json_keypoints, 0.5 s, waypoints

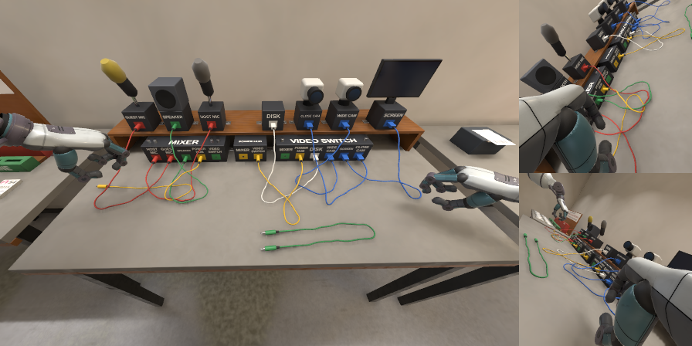R 565 -503 66, 30 40 -87, 52 69 50, 10, tips 24 37 134, 26 80 135, 9 54 93. L 596 429 133, 6 5 -100, -73 69 -1, 12, tips 24 -36 133, 26 -81 135, 9 -55 93. Base. Head 0 45. Camera 247 0 479, 71 0 -71, 0 -100 0
{"right": {"points": [528.9, -551.0, 169.7, 557.1, -513.1, 58.4, 572.7, -492.6, 73.3], "thumb": [23.9, 36.8, 133.5], "index": [26.1, 79.7, 135.1], "middle": [8.9, 54.2, 92.8]}, "left": {"points": [588.6, 422.6, 252.8, 584.5, 439.6, 133.0, 607.5, 417.9, 133.3], "thumb": [24.1, -35.7, 133.0], "index": [25.9, -81.0, 135.4], "middle": [8.9, -54.5, 92.9]}, "base": [0.0, 0.0, 0.000], "head": [0.000, 0.785]}

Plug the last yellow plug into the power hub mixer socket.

{"right": {"points": [529.4, -550.9, 169.5, 557.6, -513.0, 58.1, 573.0, -492.6, 72.9], "thumb": [23.9, 36.7, 133.5], "index": [25.8, 79.5, 135.1], "middle": [8.9, 54.2, 92.3]}, "left": {"points": [613.2, 533.7, 224.8, 600.4, 541.7, 104.8, 629.8, 530.5, 105.0], "thumb": [24.2, -36.2, 133.3], "index": [26.0, -80.6, 135.2], "middle": [8.9, -54.5, 93.0]}, "base": [0.1, 0.0, 0.000]}
